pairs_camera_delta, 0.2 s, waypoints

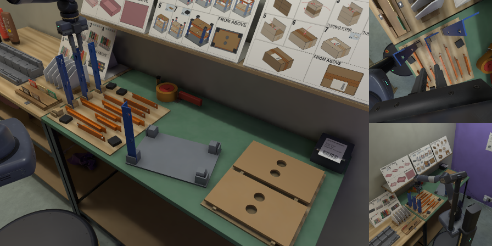R -450 -313 1238, -1 79 61, 70 -43 57, 20. Base. Camera 817, 2 -79 -62

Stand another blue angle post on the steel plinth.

position x=-29 y=-23 z=+34 rotation rx=+0.7 ry=-6.2 rz=-4.4 | base forward=+0 left=+0 turn_left=+0.0
